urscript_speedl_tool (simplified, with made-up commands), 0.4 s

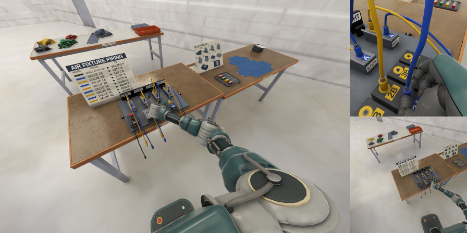R -107 637 605, -35 83 44, 75 -4 66, 2, tips 19 34 107, 18 58 109, 6 43 68, -10 40 61, -20 36 57. Base. Head -23 50. Camera 1562, 0 77 64, 100 0 0

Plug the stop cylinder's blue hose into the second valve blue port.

speedl(in_tool([-0.006, 0.000, 0.004, 0.00, 0.00, 0.00]), a=5)
rq_move(255)
set_thumb([0.000, 0.000, 0.000])
set_index([0.000, 0.000, 0.000])
set_middle([0.000, 0.000, 0.000])
set_ring([0.000, 0.000, 0.000])
set_little([0.000, 0.000, 0.000])
set_base([0.000, 0.000, 0.000])
set_head([0.00, 0.00])
